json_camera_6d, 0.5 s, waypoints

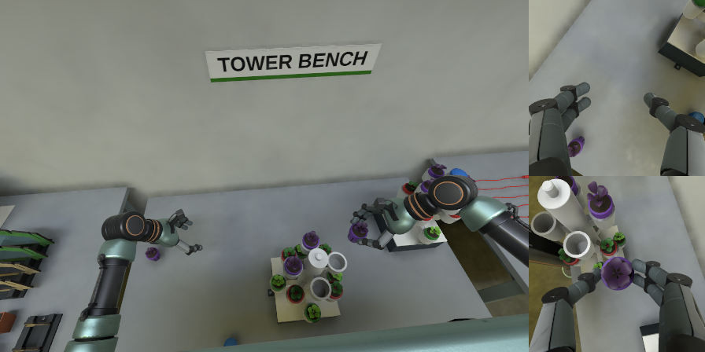R 264 152 631, -52 51 68, 7 -77 63, 39, tips 0 -28 145, 12 28 146, -12 28 147. L -235 194 744, 41 31 86, 57 65 -50, 76, tips 0 47 145, 12 -45 147, -12 -46 147. Base. Head -5 52. Camera 1634, 0 -61 -79
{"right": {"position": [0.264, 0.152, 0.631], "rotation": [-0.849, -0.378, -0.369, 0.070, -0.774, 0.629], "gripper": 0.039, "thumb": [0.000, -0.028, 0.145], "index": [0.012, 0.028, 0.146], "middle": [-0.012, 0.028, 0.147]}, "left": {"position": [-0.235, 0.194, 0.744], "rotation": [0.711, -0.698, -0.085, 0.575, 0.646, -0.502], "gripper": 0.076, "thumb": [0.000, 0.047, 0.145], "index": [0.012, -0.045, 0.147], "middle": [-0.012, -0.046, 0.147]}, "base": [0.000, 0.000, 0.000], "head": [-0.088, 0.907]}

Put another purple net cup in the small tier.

{"right": {"position": [0.200, 0.186, 0.567], "rotation": [-0.815, -0.077, -0.574, -0.338, -0.743, 0.578], "gripper": 0.024, "thumb": [0.000, -0.020, 0.143], "index": [0.012, 0.022, 0.145], "middle": [-0.012, 0.022, 0.145]}, "left": {"position": [-0.235, 0.194, 0.744], "rotation": [0.711, -0.698, -0.085, 0.574, 0.646, -0.502], "gripper": 0.076, "thumb": [0.000, 0.047, 0.145], "index": [0.012, -0.046, 0.147], "middle": [-0.012, -0.045, 0.146]}, "base": [0.000, 0.000, 0.000], "head": [-0.088, 0.908]}
